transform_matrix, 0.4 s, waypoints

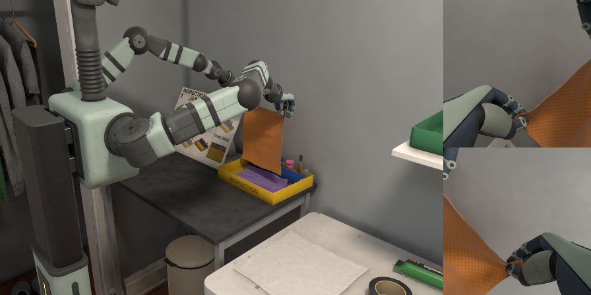R 689 -149 307, 28 11 -95, 96 1 29, 0, tips 13 37 103, 18 46 105, 3 45 104, -11 41 102. L 687 35 314, 30 -11 -95, -95 0 -30, 0, tips 13 -36 103, 18 -46 105, 3 -46 104, -10 -42 102. Base. Camera -397 -1093 757, 60 71 -38, 76 -64 0
right matrix: -0.040 0.958 0.284 0.689 0.994 0.010 0.105 -0.149 0.098 0.287 -0.953 0.307; gripper: 0.000; thumb: 0.013 0.037 0.103; index: 0.018 0.046 0.105; middle: 0.003 0.045 0.104; ring: -0.011 0.041 0.102
left matrix: -0.033 -0.955 0.295 0.687 -0.994 0.000 -0.113 0.035 0.108 -0.297 -0.949 0.314; gripper: 0.000; thumb: 0.013 -0.036 0.103; index: 0.018 -0.046 0.105; middle: 0.003 -0.046 0.104; ring: -0.010 -0.042 0.102
base: 0.000 0.000 0.000

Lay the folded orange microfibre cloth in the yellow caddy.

right matrix: -0.039 0.957 0.286 0.732 0.994 0.009 0.105 -0.153 0.098 0.289 -0.952 0.306; thumb: 0.014 0.043 0.101; index: 0.017 0.041 0.103; middle: 0.003 0.043 0.103
left matrix: -0.034 -0.953 0.300 0.727 -0.993 -0.002 -0.118 0.030 0.113 -0.302 -0.947 0.313; thumb: 0.014 -0.041 0.101; index: 0.017 -0.041 0.103
